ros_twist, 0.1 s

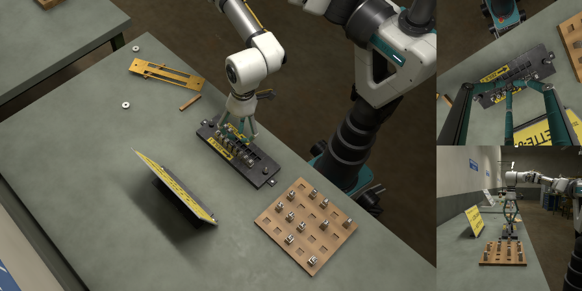R 466 -115 86, 0 0 -100, 77 64 0, 21, tips 0 -17 200, 15 8 199, -15 8 200. Base. Camera 878 383 1090, -29 -43 -85, -83 56 0

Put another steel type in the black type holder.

twist: {linear: {x: 0.006, y: 0.237, z: 0.010}, angular: {x: 0.00, y: 0.00, z: 0.00}}
gripper: {position: 0.021}
thumb: {thumb_x: 0.000, thumb_y: 0.000, thumb_z: 0.000}
index: {index_x: 0.000, index_y: 0.000, index_z: 0.000}
middle: {middle_x: 0.000, middle_y: 0.000, middle_z: 0.000}
cmd_vel: {linear: {x: 0.000, y: 0.000}, angular: {z: 0.00}}
